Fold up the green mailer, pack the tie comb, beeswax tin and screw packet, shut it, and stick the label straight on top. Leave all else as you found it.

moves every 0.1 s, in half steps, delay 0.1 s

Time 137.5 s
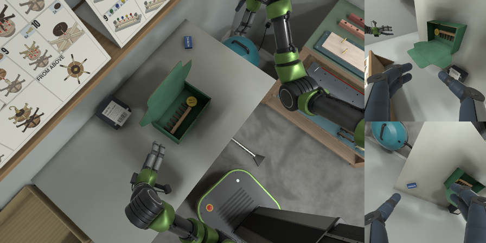C573 R558711422471596496497495400100t500441646i512558647m488558647e601697335 L476705287514548587453580464052t500535645i512466646m488466646e531720210

hold
hold
hold
R502498494
R502498494
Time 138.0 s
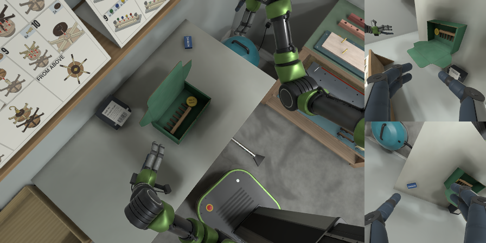C573 R558711422471596496497495400100t500441646i512558647m488558647e601697335 L476704287514548587453580463052t500535645i512466646m488466646e531720210

hold
hold
hold
B501496505
B506487519
R501498498 B512474538
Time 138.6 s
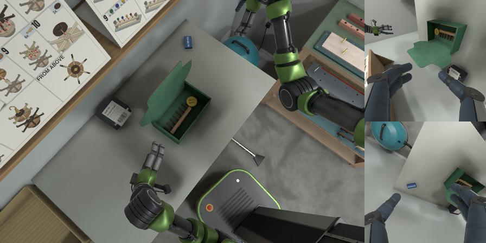C573 R558711422471596496498495400100t500441646i512558647m488558647e601698335 L476704287514548587453580463052t500535645i512466646m488466646e531720210

B516465551
B517463552
B514470541
B508483523
hold
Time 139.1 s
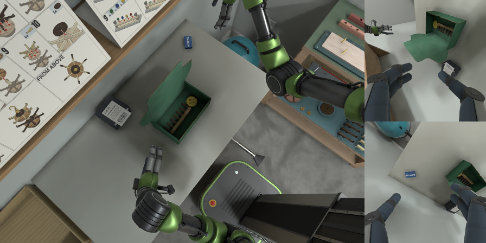C573 R535712431472596491513495401100t500441646i512558647m488558647e590697351 L474705286501548588459580456052t500535645i512466646m488466646e540720216

hold
hold
hold
hold
hold
